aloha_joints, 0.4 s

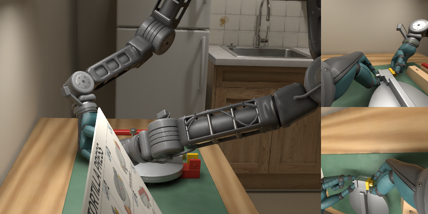R joints 15 22 -41 75 67 -67 70, 394 -39 47, -45 85 -28, 35 -13 -93, 11, tips 15 28 124, 15 64 126, 7 45 63, -10 43 56. L joints 0 26 -37 86 80 -24 -18, 412 38 49, -11 -67 -74, -94 30 -14, 6, tips 16 -32 124, 16 -62 126, 7 -45 63, -10 -43 56. Torso joints 679. Base. Camera 742 1114 496, -38 -89 -25, -92 38 4
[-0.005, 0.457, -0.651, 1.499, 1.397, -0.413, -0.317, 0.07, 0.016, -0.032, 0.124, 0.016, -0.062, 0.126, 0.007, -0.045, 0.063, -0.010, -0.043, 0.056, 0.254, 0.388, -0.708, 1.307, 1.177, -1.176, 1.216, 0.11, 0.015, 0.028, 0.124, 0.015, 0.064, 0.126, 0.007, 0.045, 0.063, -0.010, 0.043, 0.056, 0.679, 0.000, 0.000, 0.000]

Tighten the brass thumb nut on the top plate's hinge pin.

[-0.006, 0.457, -0.651, 1.499, 1.399, -0.413, -0.320, 0.17, 0.016, -0.026, 0.124, 0.016, -0.069, 0.126, 0.007, -0.044, 0.068, -0.010, -0.042, 0.060, 0.255, 0.389, -0.707, 1.306, 1.179, -1.177, 1.214, 0.21, 0.015, 0.023, 0.125, 0.015, 0.071, 0.126, 0.007, 0.044, 0.068, -0.010, 0.041, 0.060, 0.679, 0.000, 0.000, 0.000]
